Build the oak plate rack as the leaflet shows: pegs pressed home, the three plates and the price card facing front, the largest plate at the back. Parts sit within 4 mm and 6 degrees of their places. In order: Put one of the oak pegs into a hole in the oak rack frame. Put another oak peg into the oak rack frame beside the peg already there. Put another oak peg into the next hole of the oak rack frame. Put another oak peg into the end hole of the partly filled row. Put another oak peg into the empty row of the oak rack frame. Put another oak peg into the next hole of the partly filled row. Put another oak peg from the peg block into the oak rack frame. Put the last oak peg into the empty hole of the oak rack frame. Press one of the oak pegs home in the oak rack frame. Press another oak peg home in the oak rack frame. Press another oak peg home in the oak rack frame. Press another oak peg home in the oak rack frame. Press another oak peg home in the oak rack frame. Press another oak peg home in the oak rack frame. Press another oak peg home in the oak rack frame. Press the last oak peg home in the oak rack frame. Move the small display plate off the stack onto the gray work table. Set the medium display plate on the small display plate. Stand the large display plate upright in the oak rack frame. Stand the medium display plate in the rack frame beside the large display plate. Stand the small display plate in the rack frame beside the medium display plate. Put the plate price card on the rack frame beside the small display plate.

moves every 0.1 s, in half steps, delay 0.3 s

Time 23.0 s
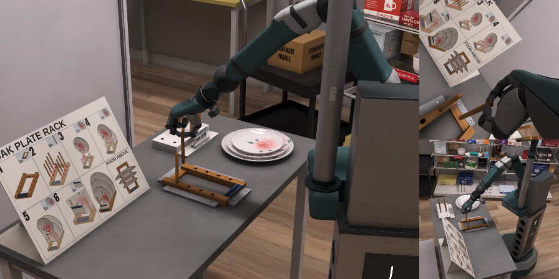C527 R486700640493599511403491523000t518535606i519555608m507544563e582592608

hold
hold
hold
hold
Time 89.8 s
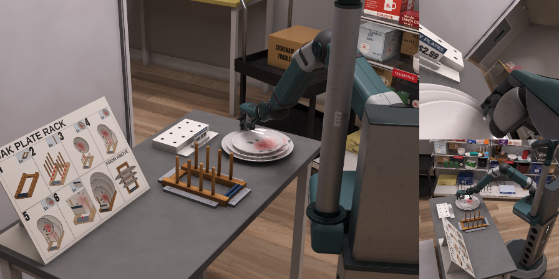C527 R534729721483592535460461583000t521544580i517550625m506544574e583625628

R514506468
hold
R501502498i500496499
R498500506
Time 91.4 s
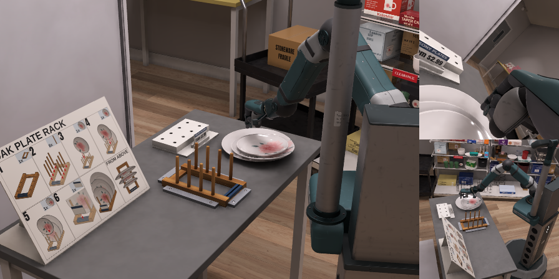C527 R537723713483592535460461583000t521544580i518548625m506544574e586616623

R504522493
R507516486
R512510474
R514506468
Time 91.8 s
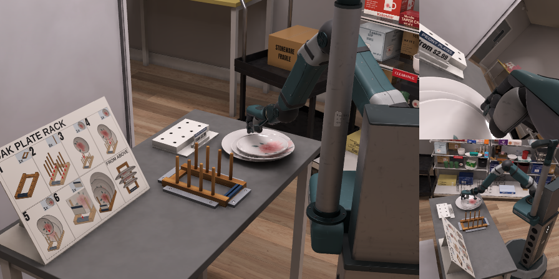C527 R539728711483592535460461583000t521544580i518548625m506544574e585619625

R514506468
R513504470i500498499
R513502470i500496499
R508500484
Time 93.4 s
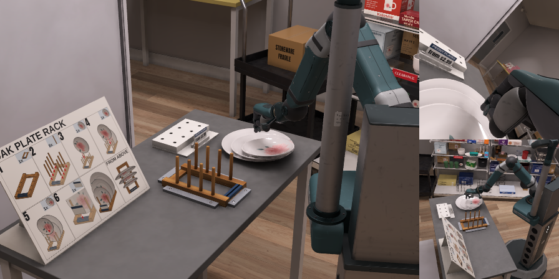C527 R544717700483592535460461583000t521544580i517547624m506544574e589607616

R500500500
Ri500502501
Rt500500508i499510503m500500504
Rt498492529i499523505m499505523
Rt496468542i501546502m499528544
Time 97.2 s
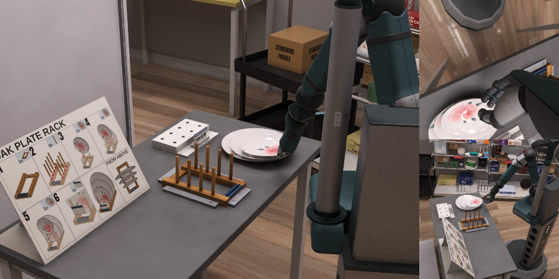C527 R562711658488550586475582449014t516534623i524563625m506563624e599587587

R498542513500474486500
R498532511501490496500
R499514504
R500502500500500500500
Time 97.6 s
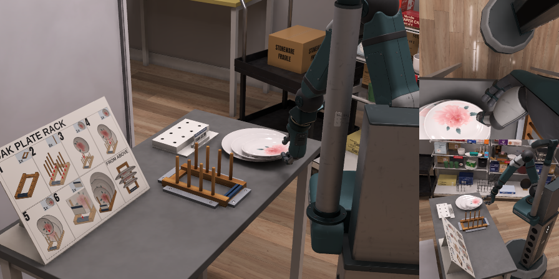C527 R562718659467555577514583447020t515529625i524565626m506564625e596590594

hold
hold
R497502508
R495506516
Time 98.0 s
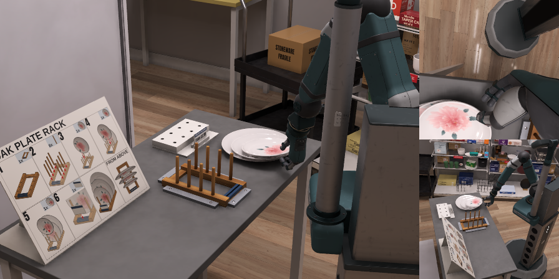C527 R561721659465555576516583447020t515529625i524565626m506564625e595591595

R493512522
R493514522
R493512517500502500500
R494508513
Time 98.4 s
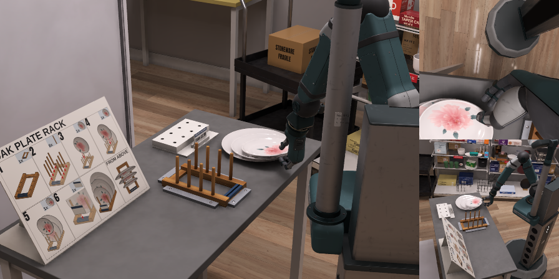C527 R560722662466555576516583447020t515529625i524565626m506564625e594593598

R496504507
R499502502
hold
hold
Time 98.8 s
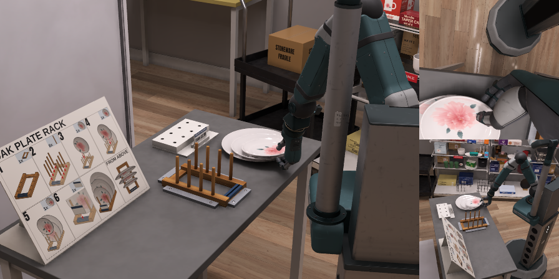C527 R559724665466555576516583447020t515529625i524565626m506564625e592595601

Rt500506500i500494500m500495500
hold
Rt500506500i500494500m500495500
Rt500506500i500494500m500495500
Rt500505500i500494500m500495500
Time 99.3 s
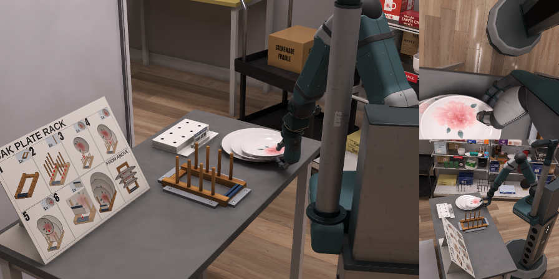C527 R559724665466555576516583447013t515533625i524561626m506561625e592595601

Rt500505500i500494500m500499500
Rt500505499i500498499
Rt501510496i499493497m500494497
Rt503523489i497486494m499487494
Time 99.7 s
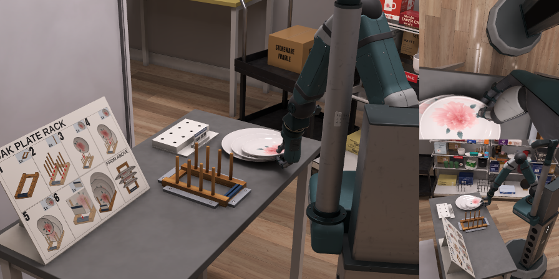C527 R559724665466555576516583447003t515539625i524556627m506557626e592595601

Rt505534481i495478490m498481490
R500494500t505535480i494478489m498481489
R500478500502500501500m498482490
R501462503505500503500
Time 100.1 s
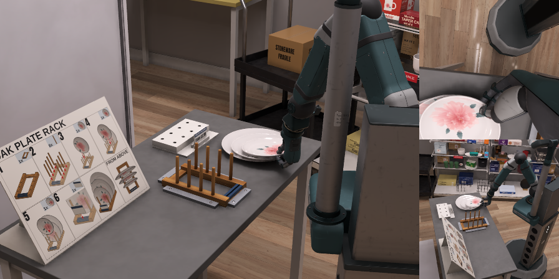C527 R559724665466555576516583447000t516542623i524555626m507556625e592595601

R501446503508500506500
R501438503510500507500
R501442503510500507500
R499454504510500507500
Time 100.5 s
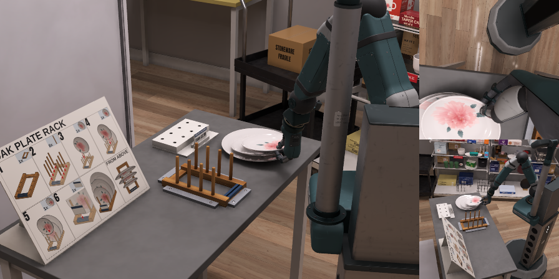C527 R559717666465552578514585449000t515541624i523554625m505555625e595592596

R501476503
hold
hold
R484486485502494501500
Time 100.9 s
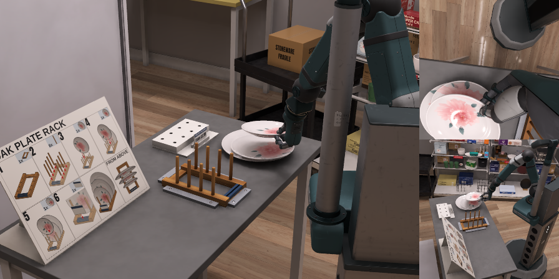C527 R558707667464546581511588454000t515541624i523554625m504554625e599588589

R464472467503488502500
R448462451503482502500
R439458443502478501500
R438458438502478501500
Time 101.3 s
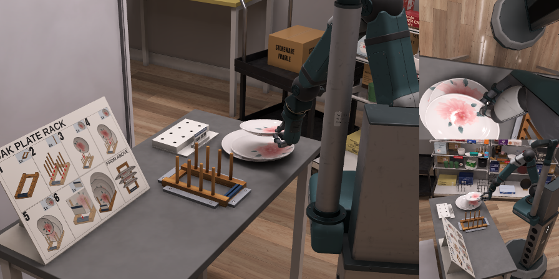C527 R555704663460546579513589455000t515541624i523554625m504554624e600587586

R438462435503478502500
R437466432503476502500
R438468428502476501500
R440472424502476501500
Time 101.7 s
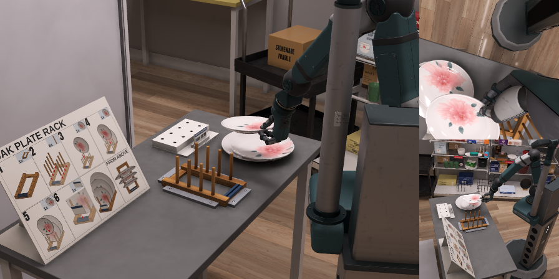C527 R541696650447545572519589459000t515541624i523554625m504554624e603584576

R440478420502474501500
R442484416502474504500
R446490414502474504500t505536479m500485491
R450496412501474503500
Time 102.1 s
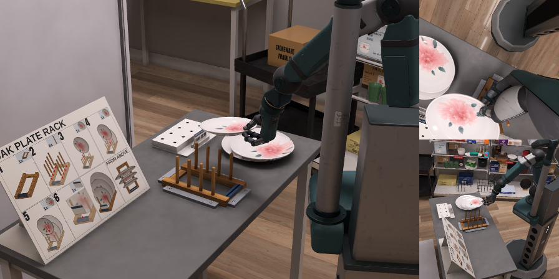C527 R528690634435544562526589463000t515541624i523554625m504554624e605583569

R454502410502474501500
R457508409501474503500i496482491
R459514406502474504500
R464522406501474503500
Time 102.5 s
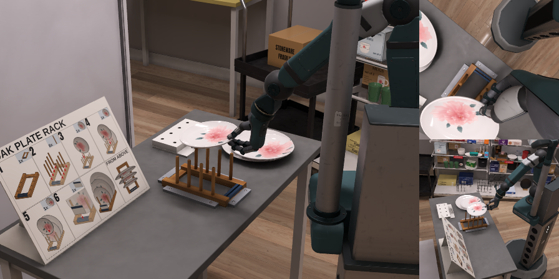C527 R517689615424543549531590470000t515541624i524553625m510555625e606582566

R468530407501474503500
R474538409501476503500
R480546410501476503500
R485554414501476503500
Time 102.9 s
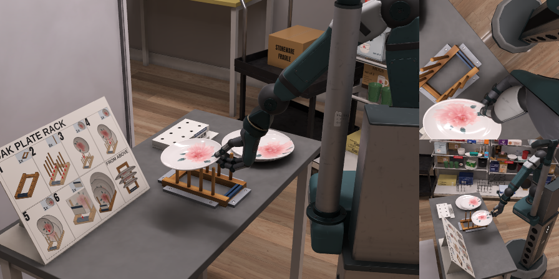C527 R509693596415541534535591476000t513541624i521553625m510555624e602583565

R490558417501478503500
R491560420501480503500t507536479m495482490
R492562428501482503500
R496558447500486500500
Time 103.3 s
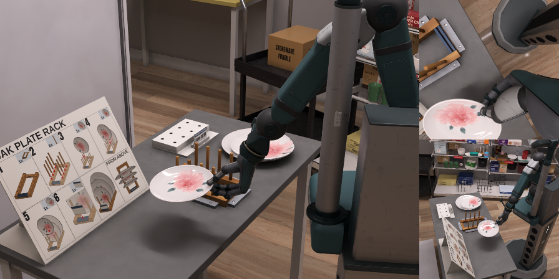C527 R505705578410540519537591483000t513541624i521553625m510555624e592585564

R499550468500492500500
R501530484
hold
hold
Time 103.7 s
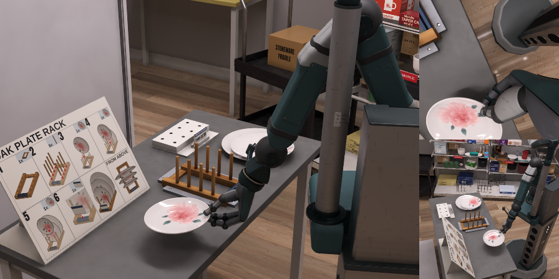C527 R504717566409540510539591486000t513541624i521553625m507555624e579590561

hold
R502514501501500498500
R503530502501500496500
R505538503499502494500
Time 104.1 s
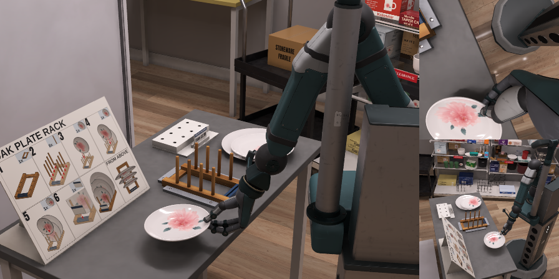C527 R504718566409540510539591486000t513541624i521553625m507555624e578591561

R505538503499502494500
R503534502501500496500
R502528501t509536479
R502522501500500500500
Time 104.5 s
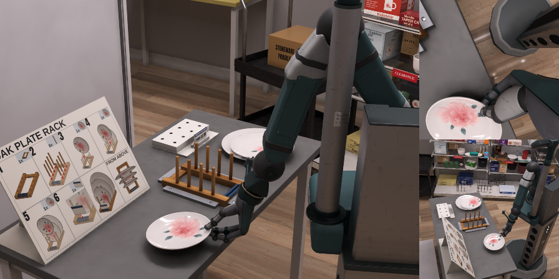C527 R505726566411544510543589486000t513541624i521553625m507555624e571595561

R502518501
hold
R500508500i499482492m498485492
hold
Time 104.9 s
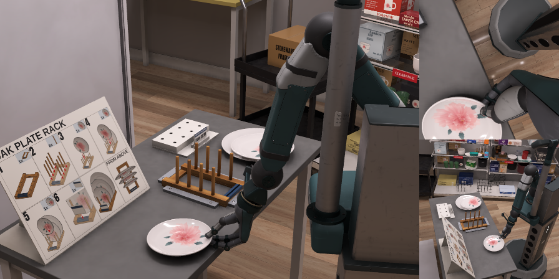C527 R505731566411545510544589486000t514540624i520553625m507553624e566598561

hold
R501508503500500500500t506530486i499486494m498489494
Rt502511496i500496498m499496498
R503506502t500499500i500501500m500502500
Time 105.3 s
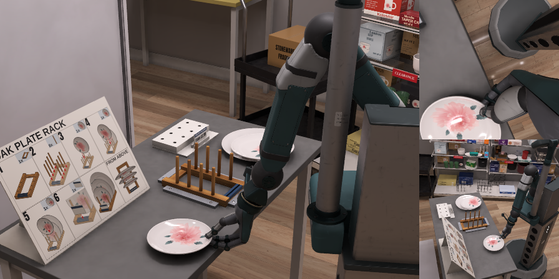C527 R505731566412546510544589486000t514539624i521552625m507552625e566598561

R504506501t500498500i500504500m501504500
R512504501t501497499i500506500m501507500
R522502500t502493499i501511500m501515501
R534498499t502493499i502509501m501518502
R539492499m500520503
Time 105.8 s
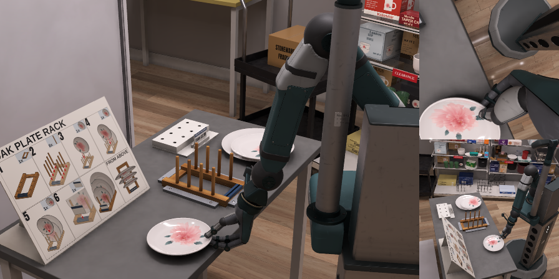C527 R506732566412546510544589486003t513534625i521554625m506550623e566598561

R525480509500502500500t500498500i502505501m499507501
R511472527501506498500t500501500i501502500m499499500
R507476558501516498500m500495501
R509484588499526497500i501500500m500496500
